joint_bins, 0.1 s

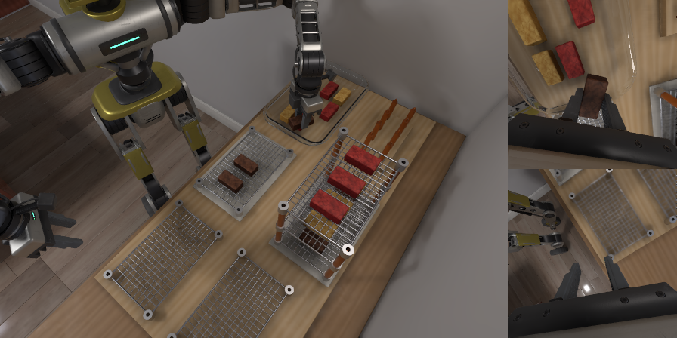R joints 115 69 -112 100 -64 79 -61, 428 -301 205, 1 34 -94, 100 -4 0, 42. L joints 82 74 -89 108 -94 84 111, 397 360 107, 0 0 -100, 97 -23 0, 32. Torso joints 394. Base. Camera 840 -101 828, -44 28 -85, 56 83 -1

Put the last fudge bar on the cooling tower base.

128 128 128 128 128 128 128 98 128 124 128 132 127 129 121 74 128 128 128 128
